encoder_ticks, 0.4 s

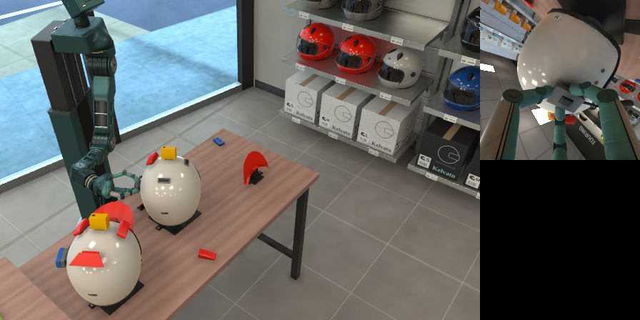R joints 88 20 86 75 -64 -163, 335 -425 184, 97 23 -12, -23 97 1, 33, tips 0 -22 150, 23 13 151, -23 13 151. Torso joints 611. Base. Camera 998 -1718 1424, -14 77 -62, 99 17 -1
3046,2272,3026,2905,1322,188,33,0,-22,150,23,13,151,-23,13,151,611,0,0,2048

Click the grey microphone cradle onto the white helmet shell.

3020,2240,3071,2870,1379,219,19,0,-5,142,-12,-2,129,11,-1,129,611,0,0,2047
